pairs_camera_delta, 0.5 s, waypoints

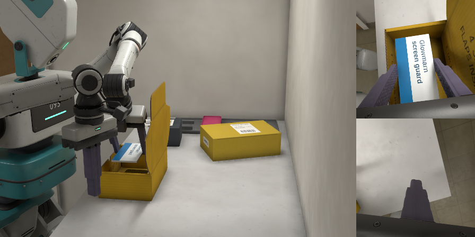R -194 164 1148, 1 96 28, -57 24 -78, 0. L -143 91 1495, 9 69 72, 99 3 -16, 75. Base. Camera 1411, -1 -96 -28

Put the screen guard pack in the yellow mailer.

R: position x=+0 y=+0 z=+0 rotation rx=+0.1 ry=+0.0 rz=+0.0 | L: position x=+0 y=+47 z=+12 rotation rx=-0.1 ry=-0.1 rz=+0.1 grip=-3 | base forward=+0 left=+0 turn_left=+0.0
